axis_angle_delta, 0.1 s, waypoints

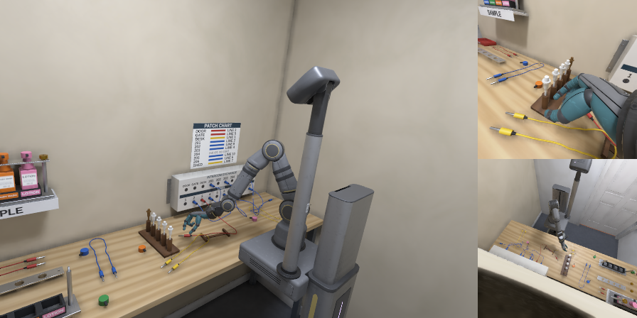R 392 299 126, -6 61 -79, 98 17 6, 15, tips 12 20 105, 13 59 105, 6 37 62. Base. Camera -511 926 777, 69 -68 -26, -68 -73 11

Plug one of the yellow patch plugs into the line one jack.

position: -3.2 4.0 -5.0; rotation: -0.15 0.19 0.97 12.0; gripper: 1.6; thumb: 0.0 0.0 0.0; middle: 0.0 0.0 -0.1
base: 0.0 0.1 0.0
